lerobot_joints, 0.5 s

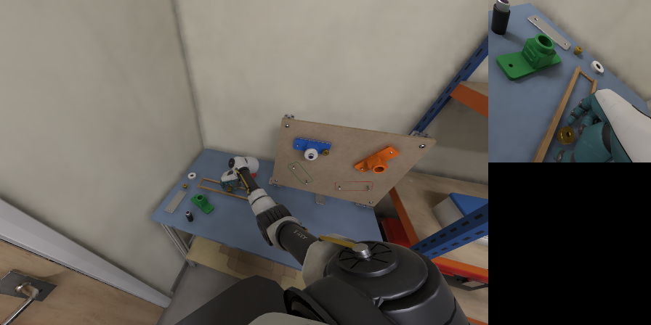R joints 36 11 58 37 -69 -53, 591 -253 842, 0 0 -100, 74 67 0, 24, tips 15 20 124, 15 73 125, 6 43 74, -10 40 66, -21 39 60. Torso joints 434. Base. Head -30 42. Camera 66 -46 1544, 64 -37 -67, -50 -87 0
{"j1.pos": 35.6, "j2.pos": 10.7, "j3.pos": 57.6, "j4.pos": 37.3, "j5.pos": -69.4, "j6.pos": -52.5, "grip.pos": 25, "thumb_x.pos": 15.2, "thumb_y.pos": 19.6, "thumb_z.pos": 124.3, "index_x.pos": 15.3, "index_y.pos": 73.4, "index_z.pos": 125.1, "middle_x.pos": 6.2, "middle_y.pos": 43.4, "middle_z.pos": 74.3, "ring_x.pos": -9.8, "ring_y.pos": 40.4, "ring_z.pos": 66.2, "little_x.pos": -21.3, "little_y.pos": 39.0, "little_z.pos": 59.7, "t1.pos": 434.2, "forward.pos": 0.0, "left.pos": 0.0, "turn_left.pos": 0.0, "pan.pos": -29.9, "tilt.pos": 41.9}

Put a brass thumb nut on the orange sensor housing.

{"j1.pos": 35.5, "j2.pos": 10.8, "j3.pos": 57.8, "j4.pos": 37.3, "j5.pos": -69.4, "j6.pos": -52.5, "grip.pos": 15, "thumb_x.pos": 15.3, "thumb_y.pos": 27.2, "thumb_z.pos": 124.4, "index_x.pos": 15.4, "index_y.pos": 67.8, "index_z.pos": 125.2, "middle_x.pos": 6.1, "middle_y.pos": 43.4, "middle_z.pos": 74.5, "ring_x.pos": -9.8, "ring_y.pos": 40.4, "ring_z.pos": 66.8, "little_x.pos": -21.0, "little_y.pos": 39.1, "little_z.pos": 60.3, "t1.pos": 434.2, "forward.pos": 0.0, "left.pos": 0.0, "turn_left.pos": 0.0, "pan.pos": -29.8, "tilt.pos": 41.9}
